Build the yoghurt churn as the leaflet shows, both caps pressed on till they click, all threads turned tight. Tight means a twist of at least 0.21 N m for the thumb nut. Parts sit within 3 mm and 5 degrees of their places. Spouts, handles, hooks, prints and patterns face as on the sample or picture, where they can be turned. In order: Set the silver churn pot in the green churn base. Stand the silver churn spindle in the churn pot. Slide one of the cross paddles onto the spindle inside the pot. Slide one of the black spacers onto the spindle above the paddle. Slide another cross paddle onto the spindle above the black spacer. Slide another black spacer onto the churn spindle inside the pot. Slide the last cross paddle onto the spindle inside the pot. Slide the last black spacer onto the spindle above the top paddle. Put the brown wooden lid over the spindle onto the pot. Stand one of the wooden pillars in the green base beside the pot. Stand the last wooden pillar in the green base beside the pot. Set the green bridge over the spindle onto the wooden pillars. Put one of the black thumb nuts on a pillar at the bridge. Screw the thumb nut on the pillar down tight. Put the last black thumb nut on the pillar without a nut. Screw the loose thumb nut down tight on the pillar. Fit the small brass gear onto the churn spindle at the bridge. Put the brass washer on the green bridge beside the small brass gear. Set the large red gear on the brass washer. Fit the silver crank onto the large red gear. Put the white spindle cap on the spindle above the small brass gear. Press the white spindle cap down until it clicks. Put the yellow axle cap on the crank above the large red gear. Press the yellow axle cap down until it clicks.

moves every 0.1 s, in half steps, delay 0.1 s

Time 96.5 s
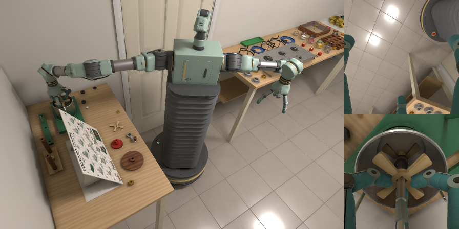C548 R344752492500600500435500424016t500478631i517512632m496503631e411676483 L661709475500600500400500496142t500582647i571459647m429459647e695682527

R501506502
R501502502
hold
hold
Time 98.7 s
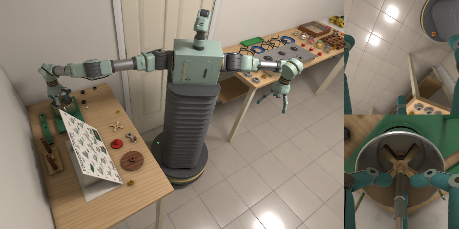C548 R344749492500600500435500424026t500477632i518512632m484509632e412675482 L661709475500600500400500496142t500582647i571459647m429459647e695682527

R503370503i501499500m497502500
R502380501
R503400503
R502434501
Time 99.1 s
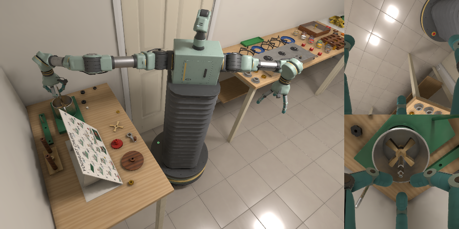C548 R344730492500600500435500424029t500477632i519511632m481511632e413665482 L661709475500600500400500496142t500582647i571459647m429459647e695682527

R501464502t500501501
hold
R501494502
hold
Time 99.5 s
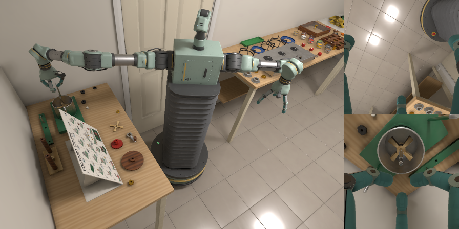C548 R344722492500600500435500424029t500478633i519511632m481511633e413661483 L661709475500600500400500496142t500582647i571459647m429459647e695682527

hold
Rt500506501i497498501m503498501
Rt500504504
Ri497498501m503498501
Rt500504504i497498501m503498501
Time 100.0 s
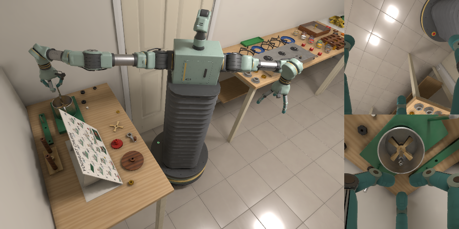C548 R344722492500600500435500424023t500482634i518510633m482510633e413661483 L661709475500600500400500496142t500582647i571459647m429459647e695682527

Rt500504503i496498501m503498501
Rt500505502m503498501
Rt500506501i496498501m503498501
Rt500507500i496498501m503498501
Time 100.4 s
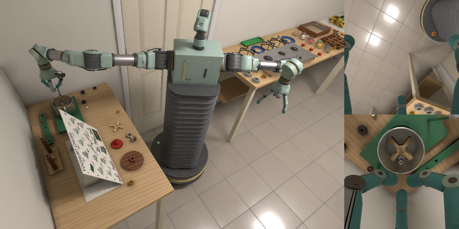C548 R344722492500600500435500424016t500486639i514508634m486508635e413661483 L661709475500600500400500496142t500582647i571459647m429459647e695682527

Rt500507500m503498501
Rt500508499i496498501m503498501
Rt500507499i497498501m504498501
Ri497498501
